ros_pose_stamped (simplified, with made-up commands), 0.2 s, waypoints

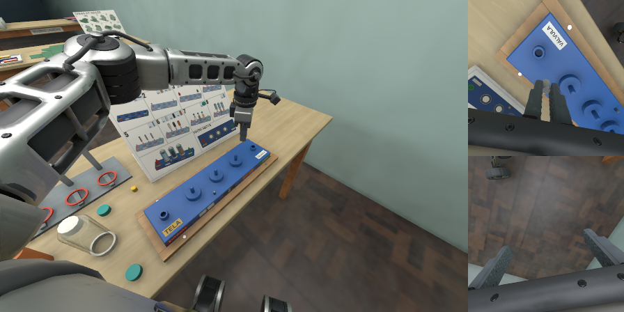R 330 -430 228, 1 0 -100, 100 9 1, 110. L 549 101 114, -1 1 -100, -100 -8 1, 12. Base. Head 15 46. Camera 118 21 465, 67 18 -72, 26 -97 0
right_pose: {position: {x: 0.3300, y: -0.4304, z: 0.2282}, orientation: {x: 0.676, y: 0.737, z: 0.003, w: 0.001}}
right_gripper: {position: 0.1100}
left_pose: {position: {x: 0.5493, y: 0.1015, z: 0.1139}, orientation: {x: -0.736, y: 0.677, z: 0.004, w: 0.001}}
left_gripper: {position: 0.0119}
base: {forward: 0.0000, left: 0.0000, turn_left: 0.000}
head: {pan: 0.259, tilt: 0.800}

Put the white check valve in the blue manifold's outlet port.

right_pose: {position: {x: 0.3299, y: -0.4303, z: 0.2281}, orientation: {x: 0.676, y: 0.737, z: 0.004, w: 0.001}}
left_pose: {position: {x: 0.5698, y: 0.0728, z: 0.0972}, orientation: {x: -0.738, y: 0.675, z: 0.001, w: -0.002}}
left_gripper: {position: 0.0091}
base: {forward: -0.0001, left: 0.0000, turn_left: 0.000}
head: {pan: 0.258, tilt: 0.799}
